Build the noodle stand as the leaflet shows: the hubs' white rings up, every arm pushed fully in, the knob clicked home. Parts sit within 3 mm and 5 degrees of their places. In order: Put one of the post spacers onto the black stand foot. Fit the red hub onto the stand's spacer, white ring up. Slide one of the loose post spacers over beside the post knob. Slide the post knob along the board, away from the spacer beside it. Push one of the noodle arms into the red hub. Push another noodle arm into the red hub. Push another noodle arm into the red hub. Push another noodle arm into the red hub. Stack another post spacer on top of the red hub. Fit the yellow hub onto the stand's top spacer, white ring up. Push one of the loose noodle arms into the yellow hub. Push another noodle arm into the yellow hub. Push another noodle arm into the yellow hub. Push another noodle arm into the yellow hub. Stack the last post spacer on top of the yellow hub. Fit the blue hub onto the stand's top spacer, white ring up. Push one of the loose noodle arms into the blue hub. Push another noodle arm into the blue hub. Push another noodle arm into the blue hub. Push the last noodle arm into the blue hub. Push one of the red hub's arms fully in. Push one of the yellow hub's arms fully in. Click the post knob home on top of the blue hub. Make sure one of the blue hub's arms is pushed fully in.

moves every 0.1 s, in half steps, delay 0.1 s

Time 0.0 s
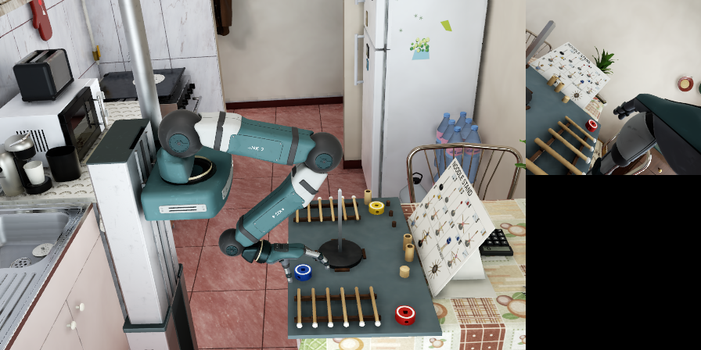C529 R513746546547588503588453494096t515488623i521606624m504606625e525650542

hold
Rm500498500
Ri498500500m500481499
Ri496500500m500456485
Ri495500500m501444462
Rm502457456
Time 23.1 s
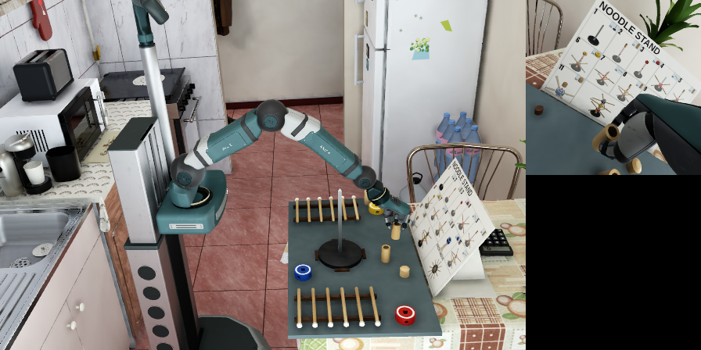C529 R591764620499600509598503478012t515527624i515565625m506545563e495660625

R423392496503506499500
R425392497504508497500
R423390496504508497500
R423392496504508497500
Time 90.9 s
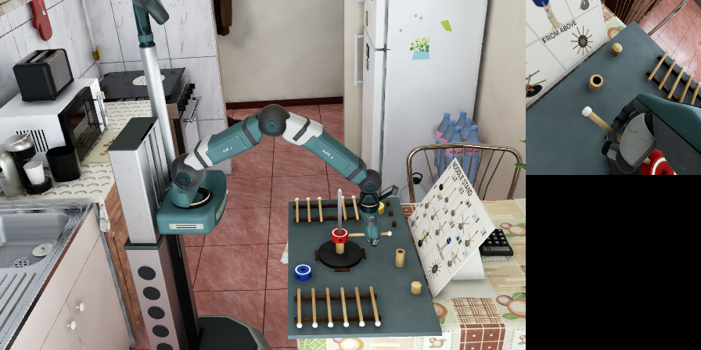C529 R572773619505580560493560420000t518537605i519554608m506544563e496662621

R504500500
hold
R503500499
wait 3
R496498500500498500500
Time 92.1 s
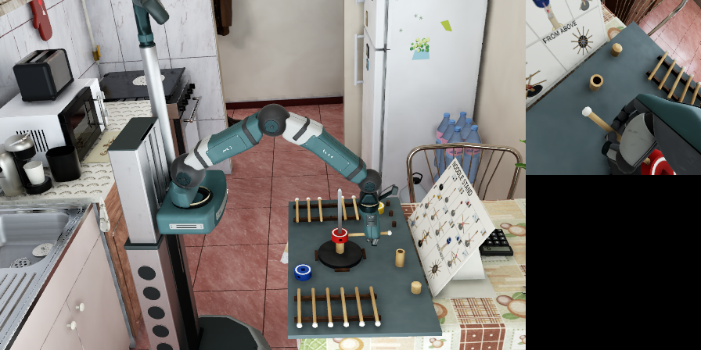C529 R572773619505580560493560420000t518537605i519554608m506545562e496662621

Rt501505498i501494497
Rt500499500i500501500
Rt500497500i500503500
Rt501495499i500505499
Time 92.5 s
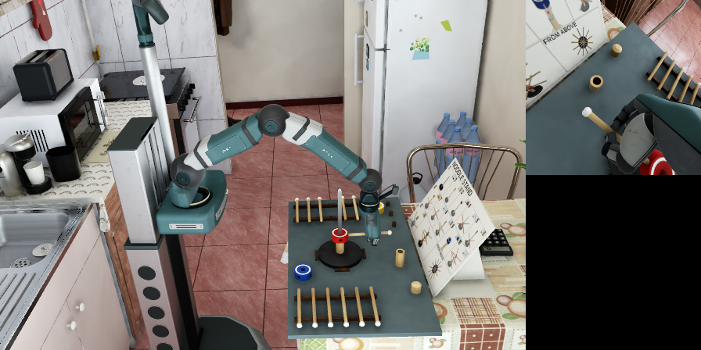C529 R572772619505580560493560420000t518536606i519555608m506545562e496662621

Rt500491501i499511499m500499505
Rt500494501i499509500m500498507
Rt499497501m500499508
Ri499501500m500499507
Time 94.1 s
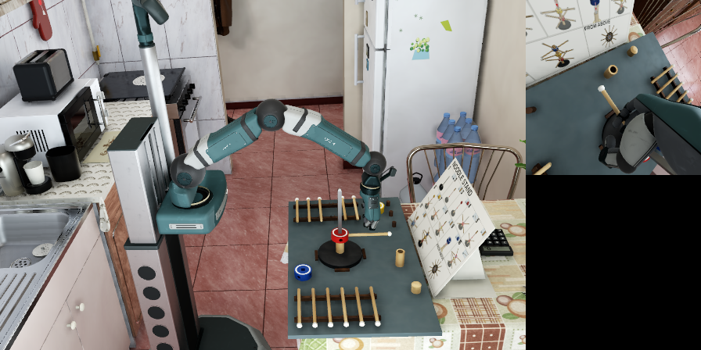C529 R567761632476577559511563423009t517530606i518565607m506543574e495659626

R448532615508430511500t500503499i500496499m500500499
R445540611508432506500t500498501i500501501m500500501
R442542612508432502500t500499501
R441538614509430496500
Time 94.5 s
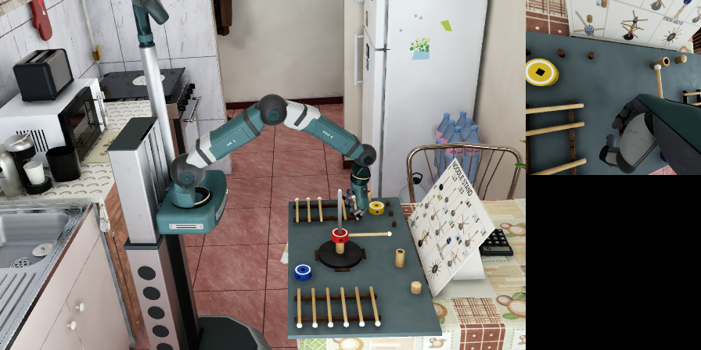C529 R556767654447572545538568437006t518532605i518562607m506543573e496661639

R440534613509428487500
R441532611510428480500
R444532600510436480500
R455534583509446482500
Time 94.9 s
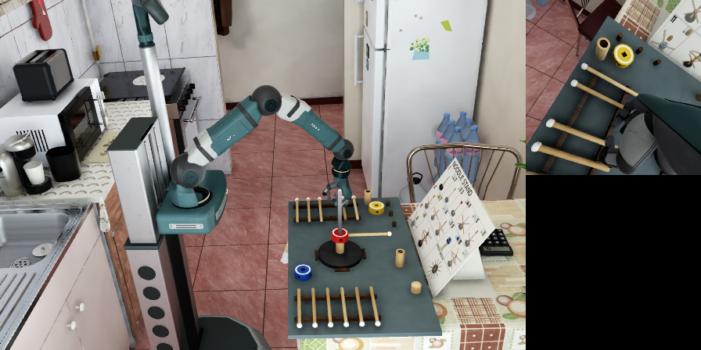C529 R541776680436575515571566475008t518530606i518564608m506543574e491658653

R470538554506464488500
R485538528504480493500
R495524511
hold
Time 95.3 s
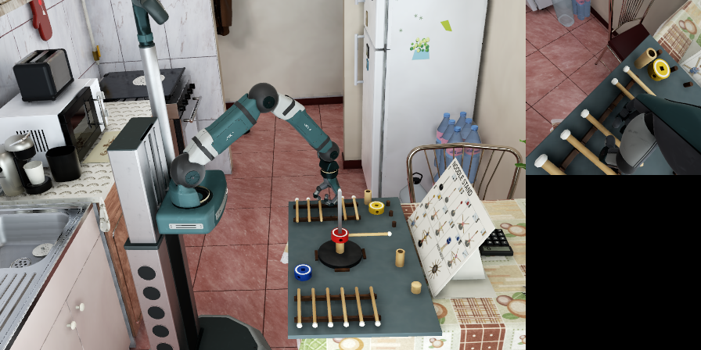C529 R535784690440580503580561496008t518530606i518564608m506543574e489659661

R500500500
hold
hold
R496510500
R491522500
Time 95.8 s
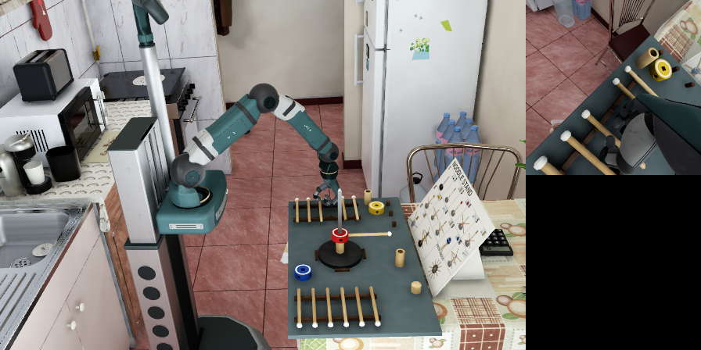C529 R535784690440580503580560496008t518530606i518564608m506543574e489659661

R491526500500498500500
R491524500t500505500i500495500
R494514499
R494510499
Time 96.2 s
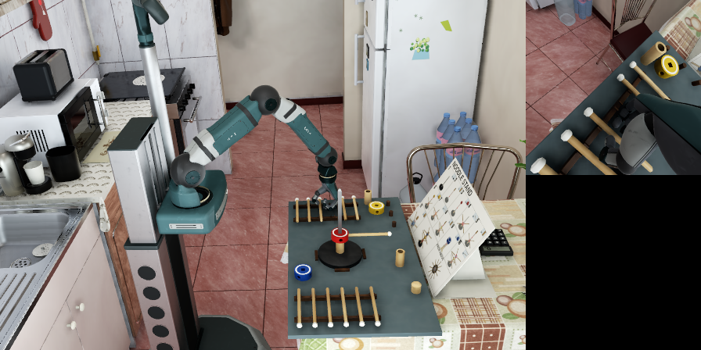C529 R534788690440580503580560497007t518531606i518563607m506543574e490661662

Ri500496501
Rt500501500i500496501
Rt500496500i500496501
hold
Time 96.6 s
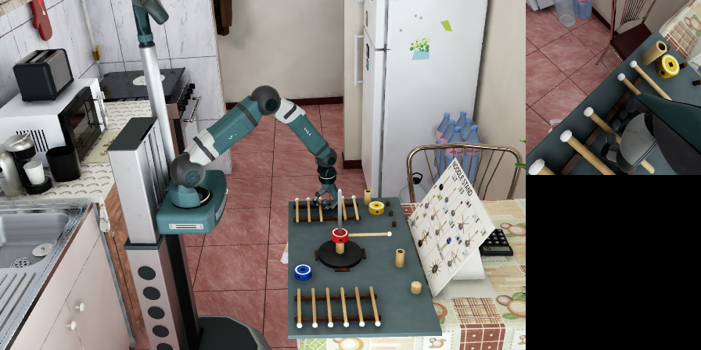C529 R534789690440580503580560497000t518535607i518557608m506543574e490662662

Rt501508496i501493496m500500499
R496500498t502518491i503486490m500500497
R496480495499498502500t503524486i505481485
R492458485499490502500t503521487m500500497
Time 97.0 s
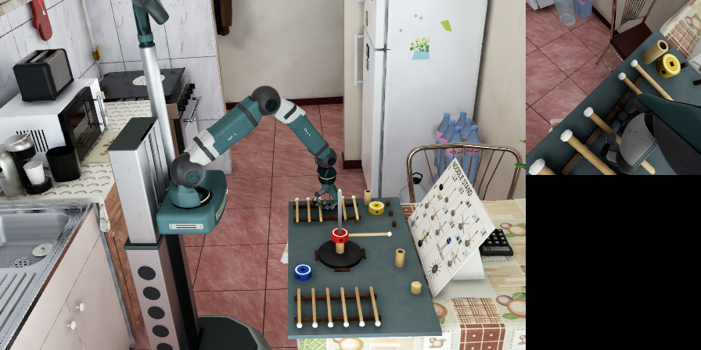C529 R533789690440580503580560497000t518535606i519554607m507543573e490662662

R480454456498470504500t503522486i505480484m500500497
R467466424499450506500t503521487m500500497
R462476404499436506500i505479484m500500497
R459482396502428505500
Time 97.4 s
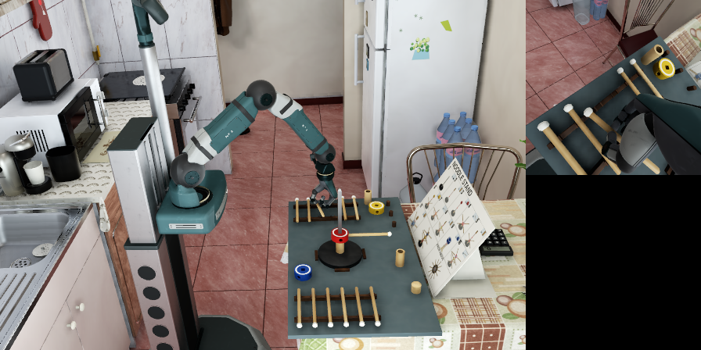C529 R529781681439579490578562512000t518537605i519555608m507544569e487654657

R458486393502426505500m500500497
R457488392504426506500
R457488392504428506500i505479483m500500497
R457490390504428505500
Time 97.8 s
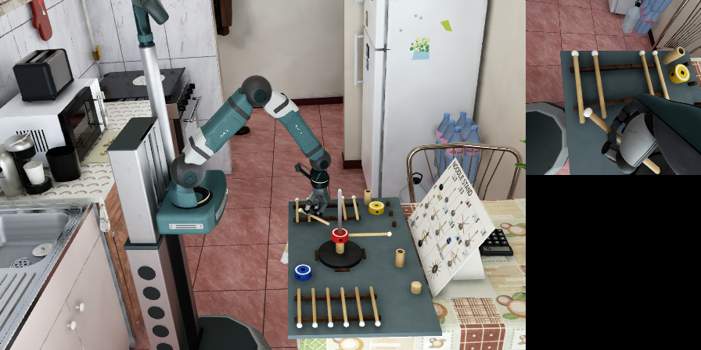C529 R521778657450577461559564550000t518537606i519555608m507544566e484647647

R457490392504430500500
R454488393505430498500m500501498
R454488402505436496500
R461490415502446492500
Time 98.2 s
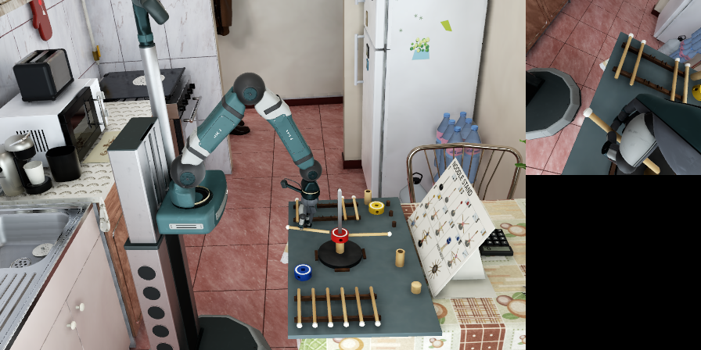C529 R513776633475579444526562574000t518537606i519555608m507544564e478641636

R485496443502464492500
R511502470500480496500
R517506489
R508502497500498500500
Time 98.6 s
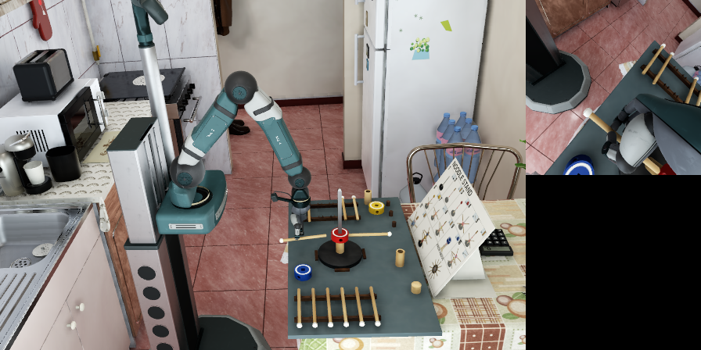C529 R510775619495580440507560580000t518537606i519555608m507545563e474637629

R500500500
hold
hold
hold
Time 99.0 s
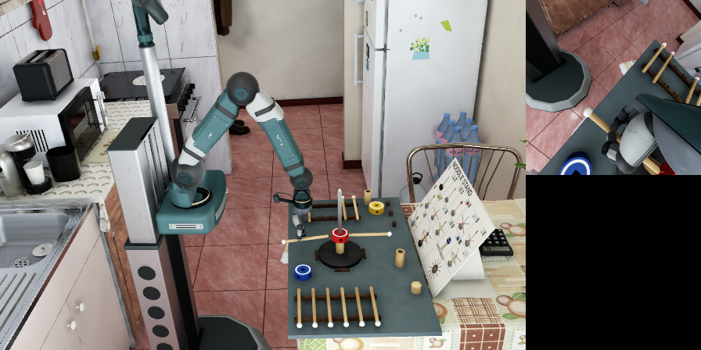C529 R511776619496580440506560580000t518537606i519555608m507545563e475638629

hold
R506498496500498500500
R514496494
R518498496
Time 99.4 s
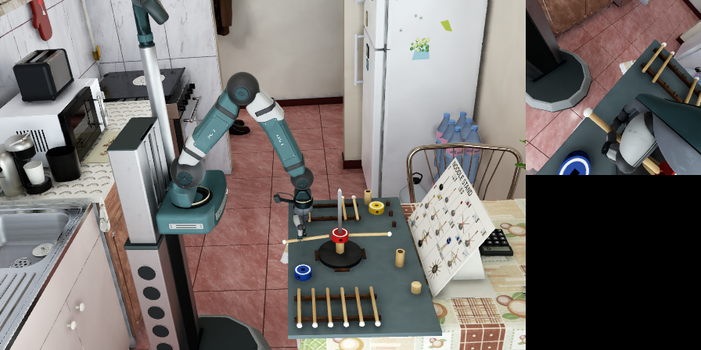C529 R512775619496580440506560580000t518537606i519555608m507545563e475638629

R516498499
R511496501
R506494501
R507492499500502500500
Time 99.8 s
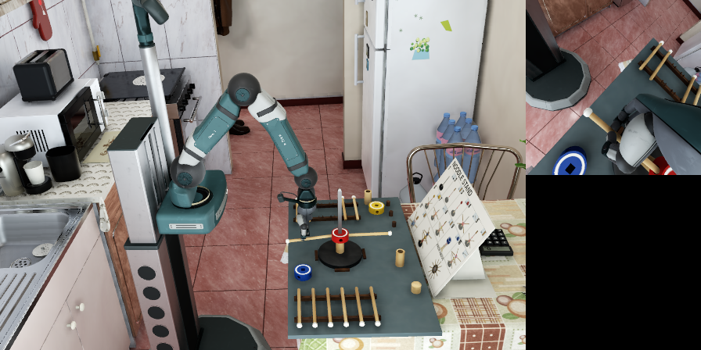C529 R514775618496580440505560580000t518537606i519555608m507545563e476638629

R509492500
R513492500t502520487i505479482
R516494499
R518496500
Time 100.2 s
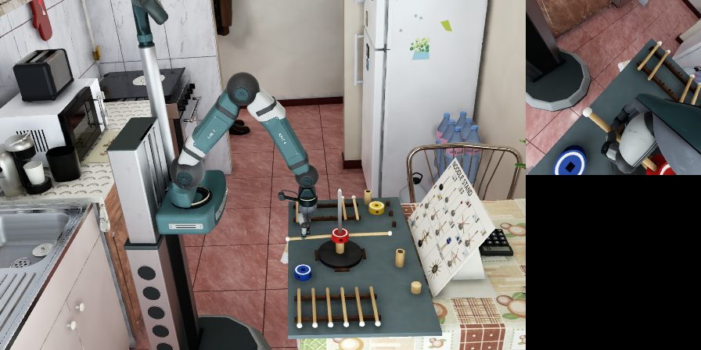C529 R515773619495580440506560580000t519537606i519555608m507545563e475638629

R521496499
R522496500
R521498499
R516498499
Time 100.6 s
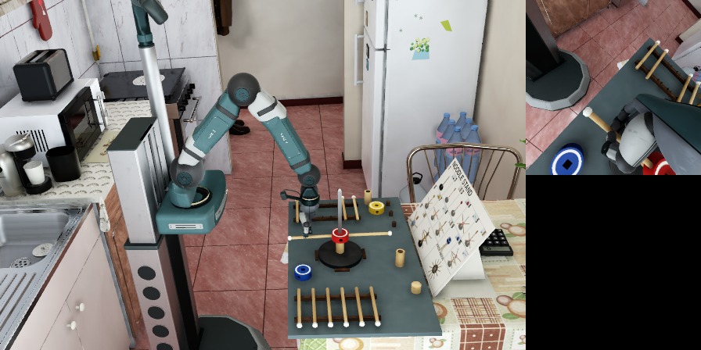C529 R517773619495580440505560580000t519537605i519555608m507545563e476638629

hold
R507498499
R500498500
R498498499
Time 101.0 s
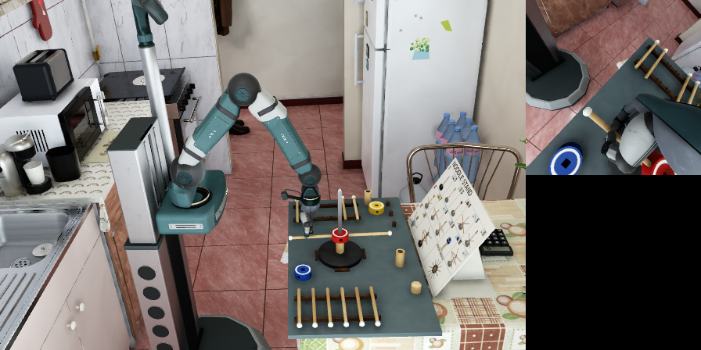C529 R517773619495580440506560580000t519537605i519555608m507545563e476639629

R496500500
hold
hold
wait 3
R497498501
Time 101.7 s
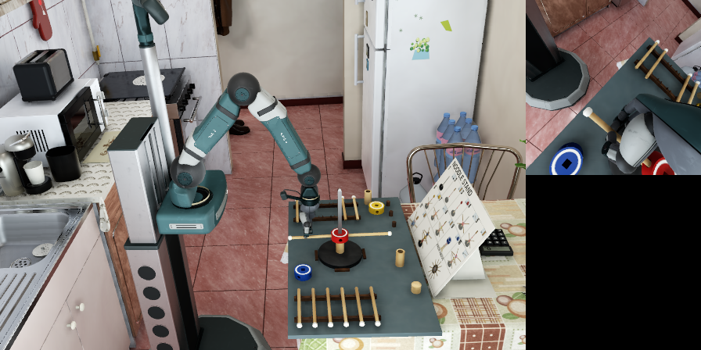C529 R517773619495580440506560580000t518537605i519555608m507545563e476638629

R496498500t501520488i505478481
hold
hold
hold
hold
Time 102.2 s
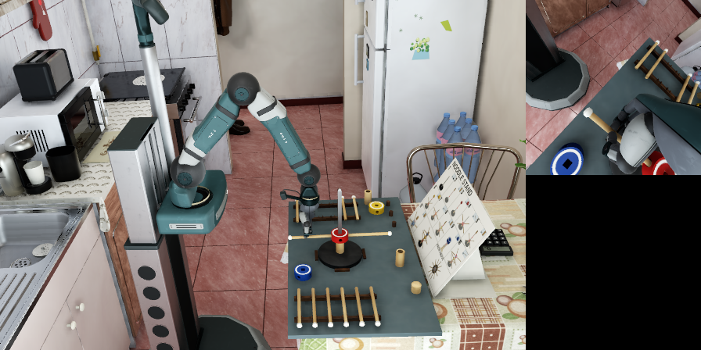C529 R517773619495580440506560580000t517537605i519555608m507545563e475638629

hold
R503500499
R507500499
R510500498
R512500499
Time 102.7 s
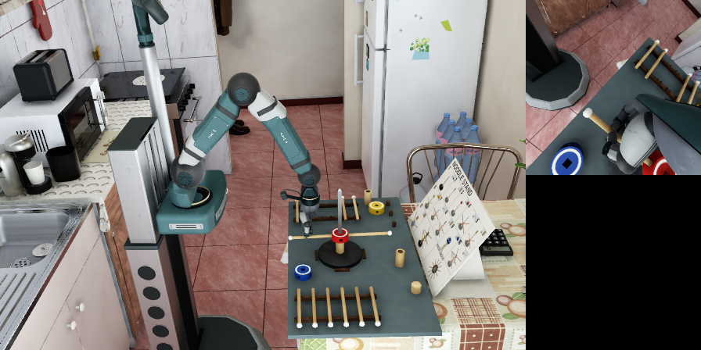C529 R517773618495580440506560580000t517537605i519555608m507545563e476638629

R514498498
R516498499
hold
hold
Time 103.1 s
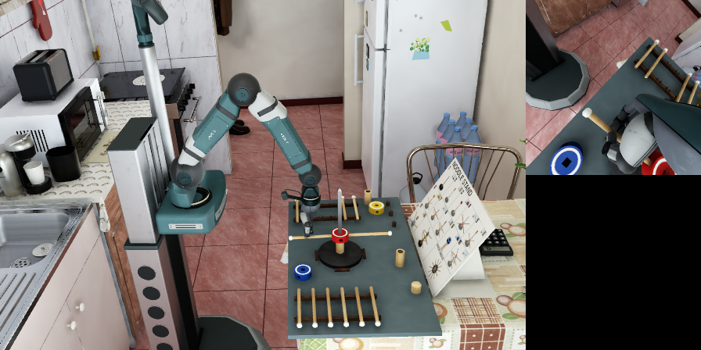C529 R518773618495580440506560580000t518537605i519555608m507545563e476639629

R507498499
R502498501
R497500501
R496500500
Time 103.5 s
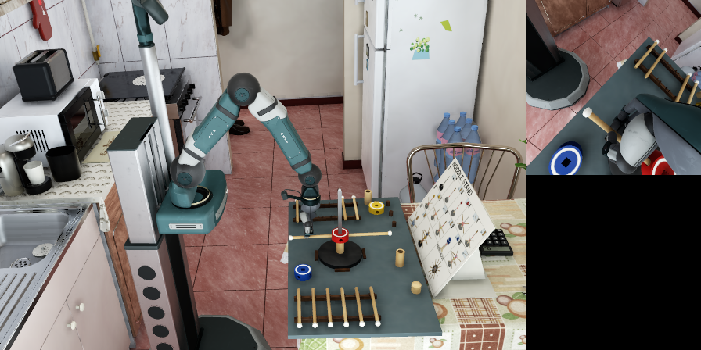C529 R518773618495580440506560580000t518537605i519555608m507545563e476638629

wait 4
Rt502519489
hold
hold
R499498502
R501496503t502515492i504482486
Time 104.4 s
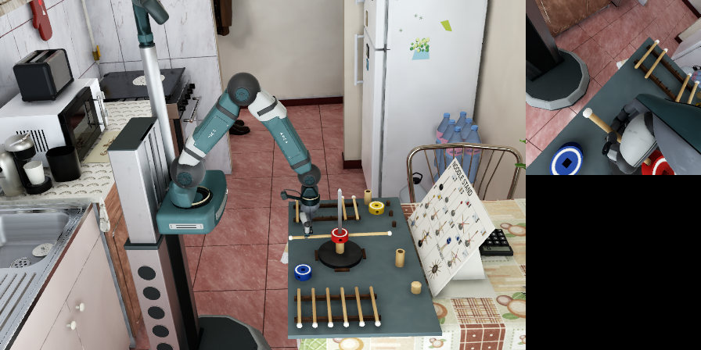C529 R517773618495580440506560580000t517537605i519555608m507545563e475638629

R501496503500502500500t500505498i501493496
Rt500499500i500501500
R500498500t500497501i500503500
Rt500495500i500505499
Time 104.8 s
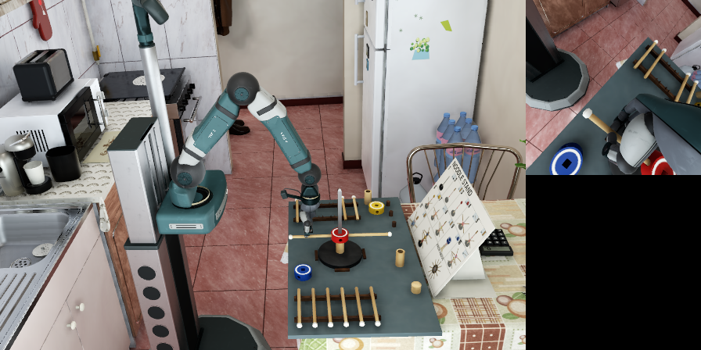C529 R517772619494580440507560580000t517536606i519555609m507545563e475638629

Rt500491499i499512499m500499505
Rt500494501i499509500m500498507
Rt500497500m500499509
Rt500500501i499501500
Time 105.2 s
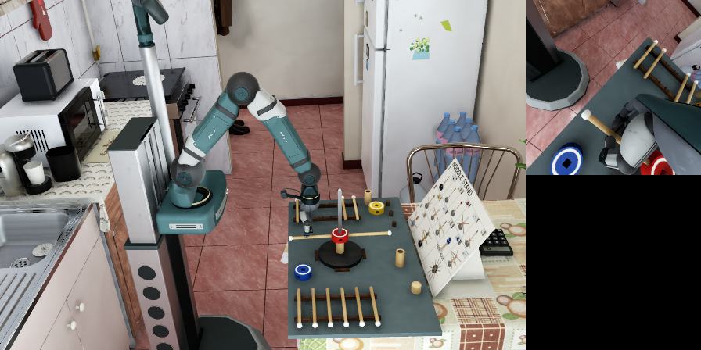C529 R517772619495580440507560580011t517528606i518565608m507543567e475638629

Rm500501504
Rm500501503
hold
R501498503
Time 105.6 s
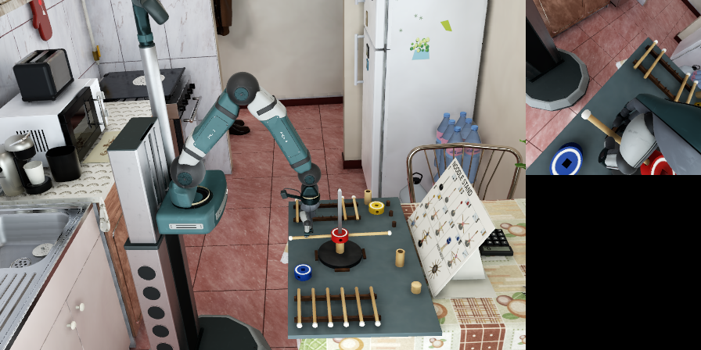C529 R517772619495580440507560580012t517528607i517566608m507543573e475638629

R501484512501496498500
R502470526501494498500
R503472542500504500500
R506488557500522500500
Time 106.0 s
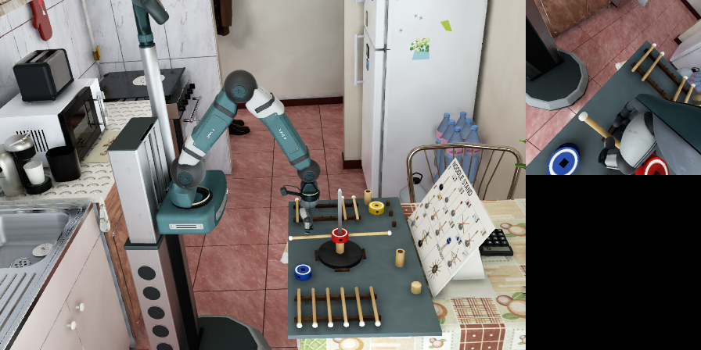C529 R518769621497580440505560580012t517528607i517566608m507544574e473636631

R514506582500546500500t501504499i501497499m500500499
R518516606500566500500t500501500i500499500m499500500
R518522617500578500500t501504498i501496498m500500499
R518524617500582500500t501508497i501493497m500500497
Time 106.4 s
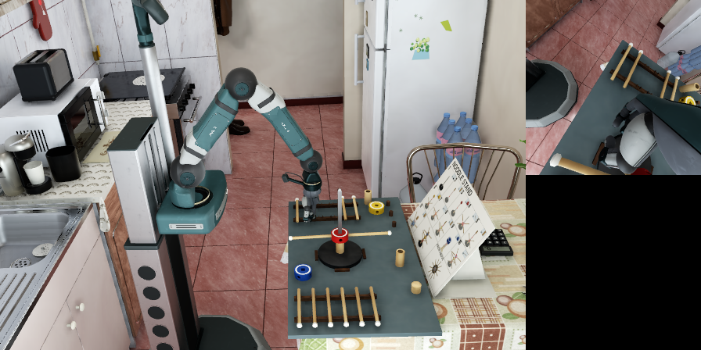C529 R519769638479580444529560575009t517530606i518564607m507544574e474638638

R519524616500584500500t500501500i500498500m500499500
R517522615500584500500t500503499i500497499m500500499
R515522611500584500500t499495502i499504502m500500502
R515522607501582498500
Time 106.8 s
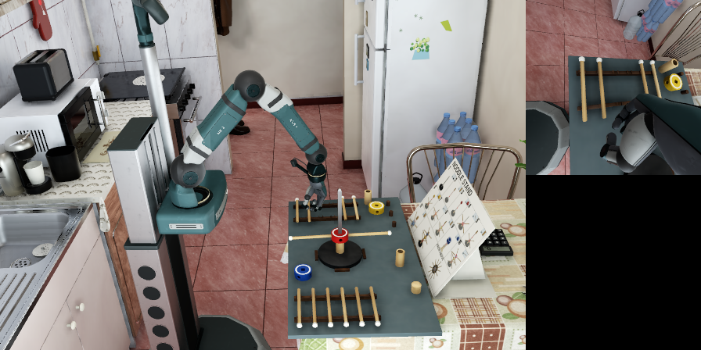C529 R522773664450580466565561545003t518534605i518561606m506543573e480644650

R512524599501576498500
R510528586500566500500i500501501
R506534557500544500500
R502538530501524498500
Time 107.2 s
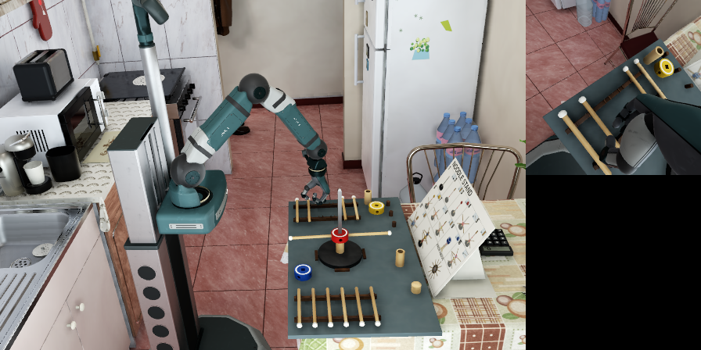C529 R524779686439579496579561504008t517530606i518564608m507544574e482650659

R501526512501510498500
hold
hold
hold
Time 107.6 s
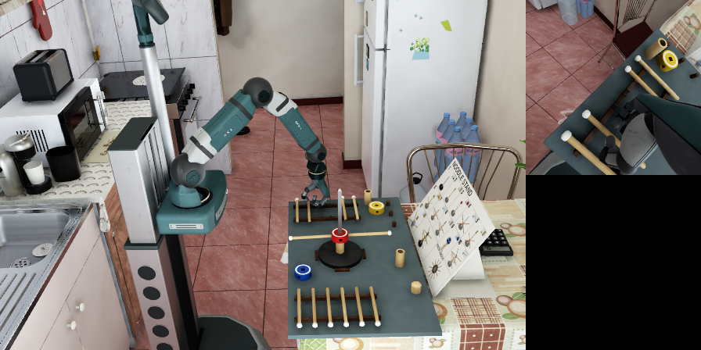C529 R524784691440580503580560496009t517530606i518564608m507544574e484654662

hold
R496510498
R492522498
R491526500
R491524500t500505500i500495500
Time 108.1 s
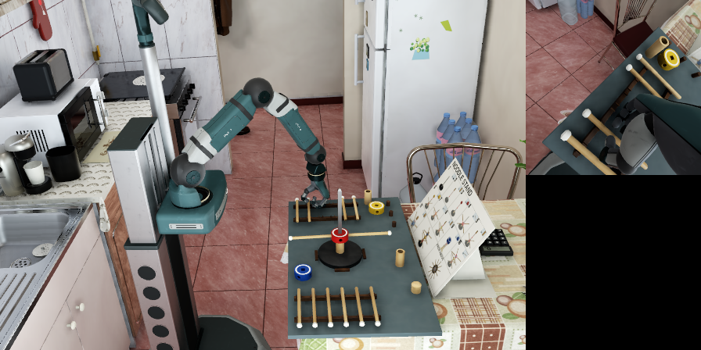C529 R523786690440580503580560496009t517530606i518564608m507544574e485655663

R494514499
R496508498i500495500
Ri501495500
R496506500i500496500
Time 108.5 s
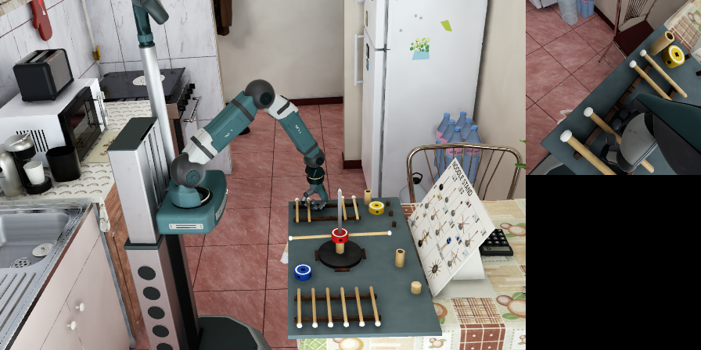C529 R523789690440580503580560496002t517534606i518559608m507544574e486657663

Rt500496500i500496501
Rt501499500i500501500
R498502499t501508496i501493496m500500499
R498498499t502518490i503486490m500500497
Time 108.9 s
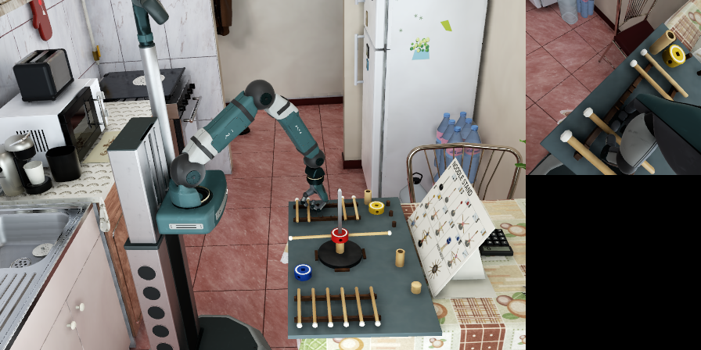C529 R522789690440580503580560496002t517532607i519555608m507544574e486657664

R500480496t503522486i504481486
R506460488m500500497
R525456464t503521488i505479485m500500497
R544464437m500500497
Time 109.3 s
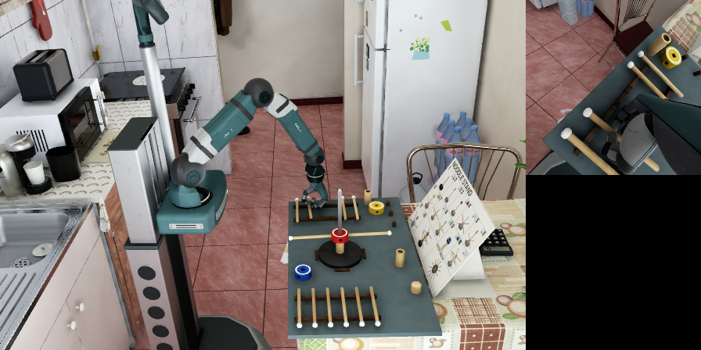C529 R523785689440580503580560496000t518537605i519555607m507544571e485654662

R556470417i505479484m500500497
R561472408500498500500m500500497
R560476409
R557480412m500500497
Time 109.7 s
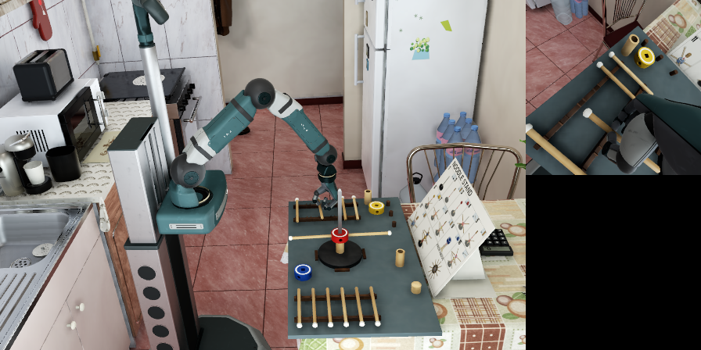C529 R534778674440580503580560496000t518537606i519554608m507544567e487652652

R545484426
R531490440
R518498453500502500500i505479483m500501498
R508504463500504500500
